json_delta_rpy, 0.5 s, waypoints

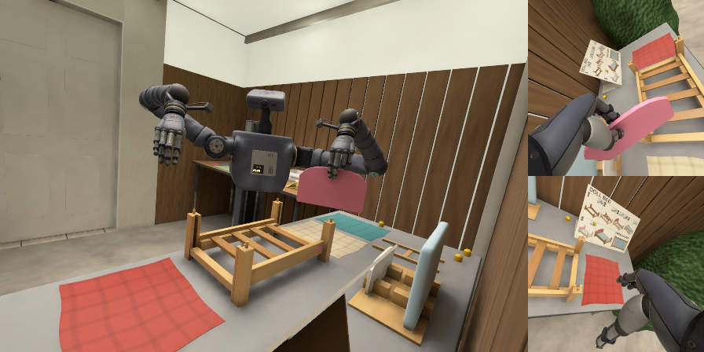R 443 -360 293, 0 0 -100, 100 0 0, 96, tips 15 -12 123, 21 106 124, 4 106 125, -13 107 122, -28 104 102. L 487 145 299, 0 1 -100, -80 60 0, 1, tips 15 -38 124, 22 -55 125, 6 -54 125, -10 -43 56, -22 -42 51. Base. Camera 1195 -282 390, -95 26 -16, 24 96 13

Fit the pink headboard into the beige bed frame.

{"right": {"position": {"x": -0.1, "y": -0.3, "z": -0.1}}, "left": {"position": {"x": -51.1, "y": -37.6, "z": -1.7}, "rotation": {"roll": -0.4, "pitch": 0.1, "yaw": -18.0}, "grip": 0.00, "thumb": {"thumb_x": 3.0, "thumb_y": -38.0, "thumb_z": -21.0}, "index": {"index_x": -2.2, "index_y": 21.1, "index_z": -10.0}, "middle": {"middle_x": -1.0, "middle_y": 20.0, "middle_z": -13.0}, "ring": {"ring_x": -0.3, "ring_y": 0.5, "ring_z": -0.2}, "little": {"little_x": 0.5, "little_y": 0.4, "little_z": 0.3}}}
